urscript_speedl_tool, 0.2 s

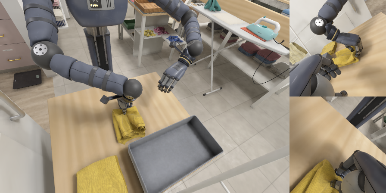R -39 571 360, 11 97 -22, -43 25 87, 0, tips 16 36 124, 21 53 126, 3 50 126, -13 48 122, -27 49 109. L 151 466 450, -18 97 -19, 67 26 70, 39, tips 15 -20 124, 21 -73 125, 4 -74 125, -13 -74 121, -28 -76 109. Base. Camera 1389, 9 77 63, 99 -12 0

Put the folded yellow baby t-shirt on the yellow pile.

speedl(in_tool([0.003, -0.012, -0.041, 0.05, 0.03, 0.03]), a=5) # right
rq_move(255) # right
set_thumb([0.000, 0.000, 0.000]) # right
set_index([0.000, 0.000, 0.000]) # right
set_middle([0.000, 0.000, 0.000]) # right
set_ring([0.000, 0.000, 0.000]) # right
set_little([0.000, 0.000, 0.000]) # right
speedl(in_tool([0.000, 0.000, 0.000, 0.00, 0.00, 0.00]), a=5) # left
rq_move(151) # left
set_thumb([0.000, 0.000, 0.000]) # left
set_index([0.000, 0.000, 0.000]) # left
set_middle([0.000, 0.000, 0.000]) # left
set_ring([0.000, 0.000, 0.000]) # left
set_little([0.000, 0.000, 0.000]) # left
set_base([0.000, 0.000, 0.00])
